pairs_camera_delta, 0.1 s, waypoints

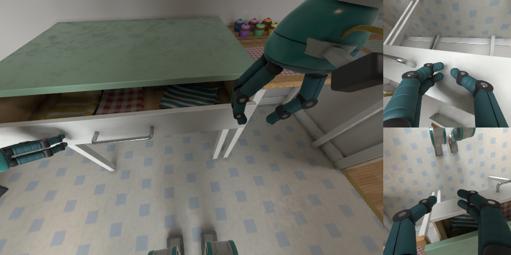R 118 -23 227, -11 60 79, -99 -12 -4, 39, tips 0 -29 146, 12 27 147, -12 28 147. L -379 39 356, 31 -25 92, -95 -3 31, 12, tips 0 15 145, 12 -14 146, -12 -14 146. Base. Head -6 54. Camera 1033, 0 -58 -81

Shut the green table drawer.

R: position x=+0 y=+0 z=+0 rotation rx=-0.4 ry=-0.1 rz=+0.8 grip=-1 thumb thumb_x=+0 thumb_y=+0 thumb_z=+0 index index_x=+0 index_y=+0 index_z=+0 middle middle_x=+0 middle_y=+0 middle_z=+0 | L: position x=-9 y=-42 z=+30 rotation rx=+0.1 ry=+0.2 rz=-0.3 grip=+3 thumb thumb_x=+0 thumb_y=+3 thumb_z=+1 index index_x=+0 index_y=+0 index_z=+0 middle middle_x=+0 middle_y=+0 middle_z=+0 | base forward=+0 left=+0 turn_left=+0.0 | head pan=+0.8 tilt=-0.4
